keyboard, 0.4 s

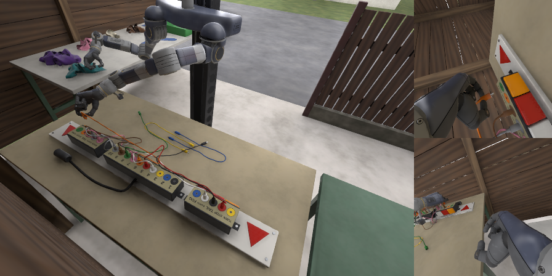R -649 561 1152, 58 57 -58, -71 0 -70, 11, tips 18 28 106, 18 65 108, 7 43 75, -10 41 66, -22 39 59. L -529 565 684, -13 47 -87, 99 0 -15, 1, tips 17 -35 106, 19 -57 109, 7 -45 63, -10 -43 56, -22 -42 51. Base. Camera 1482, 4 70 72, 100 -6 0

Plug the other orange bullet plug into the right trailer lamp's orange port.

L> a4 f20 s35 k1 x1 thumb 0 1 1
